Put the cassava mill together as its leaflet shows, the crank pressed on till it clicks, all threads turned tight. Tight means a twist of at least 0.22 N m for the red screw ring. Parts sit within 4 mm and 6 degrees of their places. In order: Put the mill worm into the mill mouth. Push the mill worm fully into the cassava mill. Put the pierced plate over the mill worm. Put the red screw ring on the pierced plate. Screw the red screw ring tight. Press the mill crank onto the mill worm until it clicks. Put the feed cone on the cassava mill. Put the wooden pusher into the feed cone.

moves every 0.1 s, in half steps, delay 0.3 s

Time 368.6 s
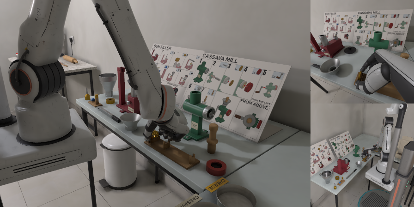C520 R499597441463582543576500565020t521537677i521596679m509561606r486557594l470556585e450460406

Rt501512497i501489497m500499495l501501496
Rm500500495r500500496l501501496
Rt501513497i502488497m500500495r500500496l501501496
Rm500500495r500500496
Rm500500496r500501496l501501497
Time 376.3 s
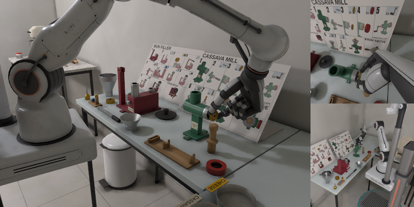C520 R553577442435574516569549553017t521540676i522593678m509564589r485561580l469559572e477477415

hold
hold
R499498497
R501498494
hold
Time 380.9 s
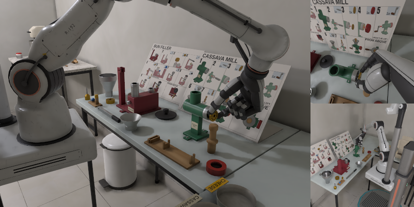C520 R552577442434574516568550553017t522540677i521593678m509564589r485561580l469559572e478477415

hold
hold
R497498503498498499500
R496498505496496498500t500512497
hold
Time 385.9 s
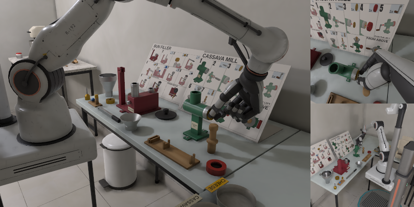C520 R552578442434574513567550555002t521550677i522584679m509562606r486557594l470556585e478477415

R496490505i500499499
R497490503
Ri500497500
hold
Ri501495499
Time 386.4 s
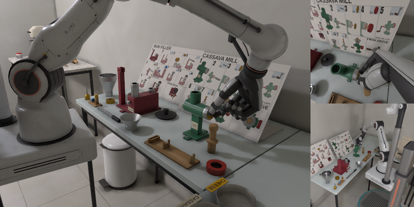C520 R551577442434574513567550555003t521550677i522586678m509562606r486557594l470556585e477477415

hold
Rt501500499i501494498
R498496499
R501496494t501497499i501496498
R505496489t500491500i499502498
R512494483t500486501i500509498
R526482477t499484501i499517499
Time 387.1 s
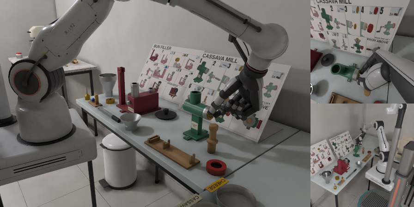C520 R552576442434574513567550556004t522549676i522586679m509562606r486557594l470556585e478477415

R536474474t500483500i499521500
R525480483t500484500i499518501
hold
hold
Rt500498500
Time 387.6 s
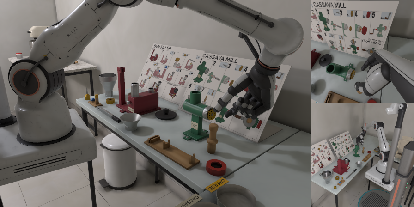C520 R559572437434574513567550556039t521525677i521609677m509562606r486557594l470556585e482482413

B500499500
B501490500
B501476500
B502462500
B502456499
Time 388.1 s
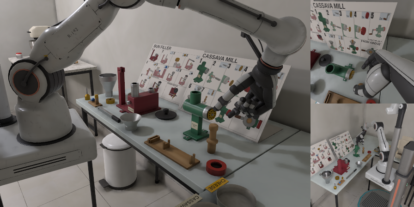C520 R559572436434574513567550556046t521520677i521613678m508562606r486557594l470556585e482482412

B503459499
B502473500
hold
hold
hold
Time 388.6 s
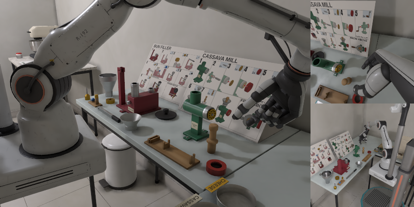C520 R571573418434574514567550556046t521520677i521613678m508562606r486557594l470556585e493482395

hold
hold
hold
hold
R486502498489506491500
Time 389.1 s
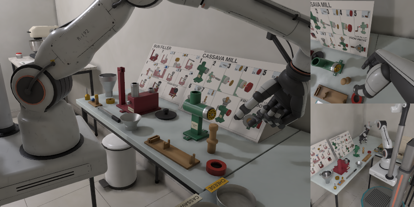C520 R570573419434574513567550556046t521520677i521613678m508562606r486557594l470556585e493482395

R476506496478510481500
R469502497475512478500
R469506495473514477500
R470508493473514477500
R468508494473512477500
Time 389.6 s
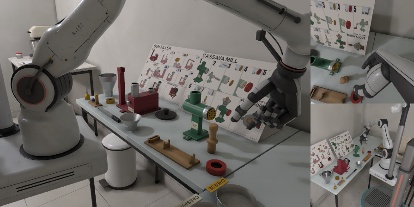C520 R567574418442581508575549545046t521520677i521613678m508562606r486557594l470556585e483472398

R468508494473512477500
R467508492474512475500
R466510489474512475500
R466510489474512475500
R466512489476510476500
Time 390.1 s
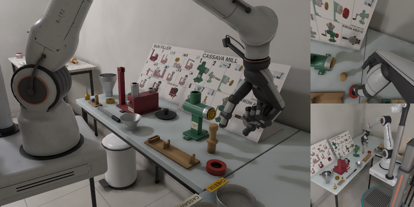C520 R560578415461592493589539524046t521520677i521613678m508562606r486557594l470556585e464460403

R466512487478510475500
R466512487480508476500
R470512489483506479500
R473514488485506480500
R474516484486506483500
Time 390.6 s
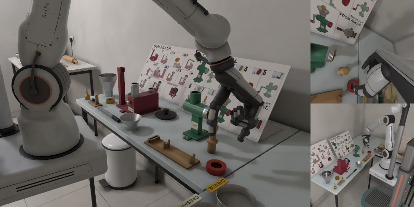C520 R552581411482596478598520508046t521520677i521613678m508562606r486557594l470556585e448454404

R477520483488506483500
R480528482490506484500
R483540484492504488500
R487544485495502491500
R493532492498500495500
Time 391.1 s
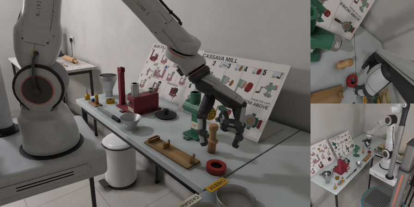C520 R546587406496595468600504501046t521520677i521613678m508562606r486557594l470556585e442453405

R497512497
hold
hold
hold
hold
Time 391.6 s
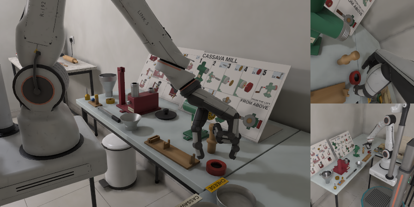C520 R545593404500594466600500500046t521520677i521613678m508562606r486557594l470556585e445454406

hold
hold
R499500497
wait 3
R509480513496504505500t500507500i500495500
R519462526495506511500t500513500i500489500
R520456538496504518500t500513500i500488500
R515460540500504524500t500511500i500488500
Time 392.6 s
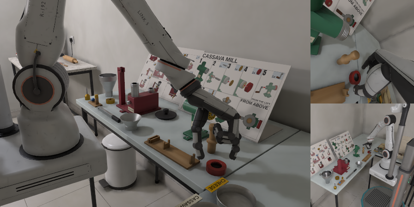C520 R546592405499594465600501499044t521521677i521612678m508562606r486557594l470556585e446454406

R516460542505502528500t500510500i500489500
R518460543510498531500t500510500i500489500
R518466543515494529500t500510500i501488500
R519470541520492529500t500503500i500495500
R518478539524492529500t500504499i500496499m500500499r500500499l500500499
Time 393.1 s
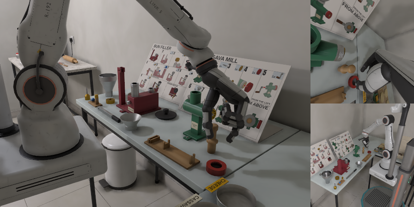C520 R549581416477591466597523497016t521540677i522594678m509562605r486557594l470556585e450455408

R517486534527492528500t500501500i500498500m500499500r499500500l501500500
R517490530529490524500t500504500i500496500m500499500r499500500
R515494524530490520500r500500501l500500501
R513496519531490518500t500504499i500496499m500501499r500500499l500500499
R512498517531488518500t500501500i500499500m500501500r501500500l501500500
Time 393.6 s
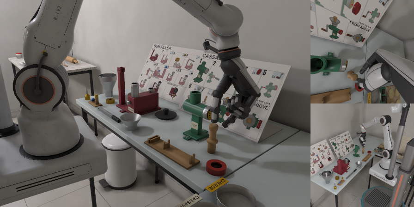C520 R553576427457588482588546513005t522547677i522585678m509561605r485557594l470556584e462459409

R509502515532488517500t500503499i500497499m500500499r500500499l501500499
R507506514532490517500t500507498i501494498m500500496r500501496l500501497
R502508514530490516500t500500501i500501501m500500501r500500501l500500501
R497510516531488514500t500501500i500500501m500500501r500500501l500500501
R487512523530490511500t500505499i500496499m500500498r500500498l501500498
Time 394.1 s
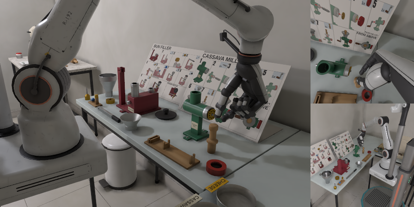C520 R555576434443582500576553537000t522552675i523579677m509562604r486557592l470556583e474465406

R481510529526492510500t500498500i500502500m500500501r500500501l500500501
R485506519516496507500
R492504507
Ri499502501
Rl501500500
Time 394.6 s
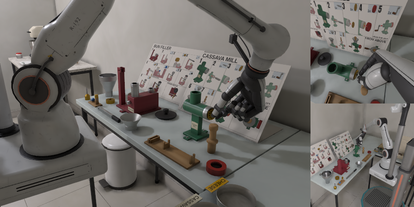C520 R553578441434574512567550556000t522552676i523581678m509562605r486557594l469556584e482471404

R498498499500500500500
hold
hold
R496500500
R495502502
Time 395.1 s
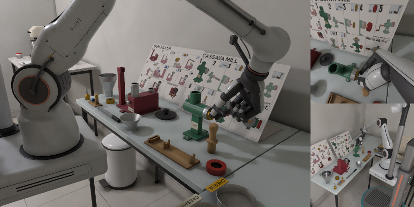C520 R552578441434574513567550555001t522550676i522583679m509562606r486557594l470556585e482471404

R494502504
R494502504
hold
R494500504i500501500
R494498504
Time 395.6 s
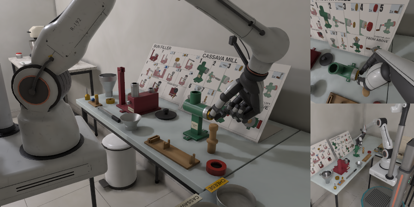C520 R552579442434574513567550555001t521550676i522582678m509562606r486557594l470556585e482471404

R493494506t500499501
R493492506
R493492506i500501500
R494492504t500501500
R495492502
R495490502502500501500
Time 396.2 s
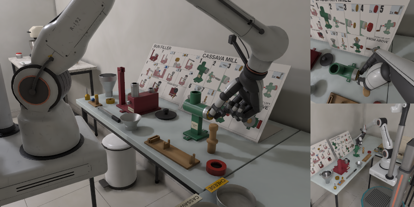C520 R552578442434574513567550555002t520549677i522583678m509562606r486557594l470556585e481470405

R495490502t502500500
hold
Ri501497499
Ri501496499
hold
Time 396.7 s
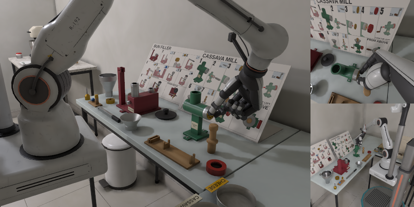C520 R551576442434574513567550556002t521550677i522586679m509562606r486557594l470556585e480470405

Ri501495499
R497498501
R498500499t500499499i501494498
R498502499i501494498
R499504497i501494498
Ri500496498
R498502495t501505499i501493498m500500498r500500498l500500498
R498502495t501509498i502490497m500499495r500500496l500500496
Rt501511497i502488496r500500496l501500496
